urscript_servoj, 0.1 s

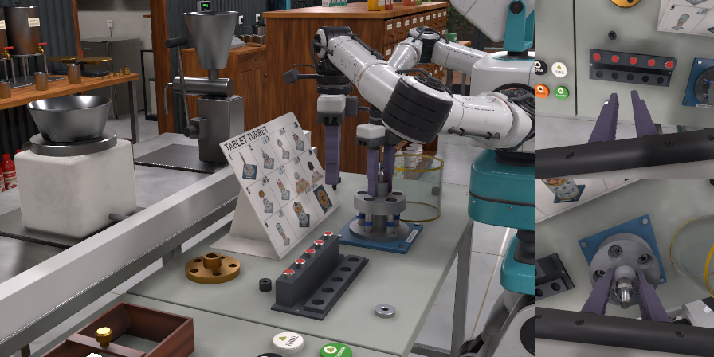R joints 106 14 -103 108 -78 77 -62, 360 -5 124, 0 0 -100, -46 -89 0, 39. L joints 124 71 -102 118 110 -103 63, 359 326 248, 0 0 -100, 26 -96 0, 23. Torso joints 344. Base. Camera -76 1468 614, 43 -85 -29, -89 -45 -2
servoj([1.8499, 0.2460, -1.8015, 1.8894, -1.3580, 1.3388, -1.0808]) # right
rq_move(176) # right
servoj([2.1719, 1.2390, -1.7780, 2.0550, 1.9139, -1.8038, 1.1020]) # left
rq_move(209) # left
set_torso([0.344])
set_base([0.000, 0.000, 0.0000])

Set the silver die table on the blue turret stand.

servoj([1.8344, 0.2427, -1.8136, 1.8919, -1.3793, 1.3272, -1.0736]) # right
rq_move(196) # right
servoj([2.1725, 1.2399, -1.7777, 2.0563, 1.9145, -1.8045, 1.1027]) # left
set_base([0.000, 0.000, 0.0001])
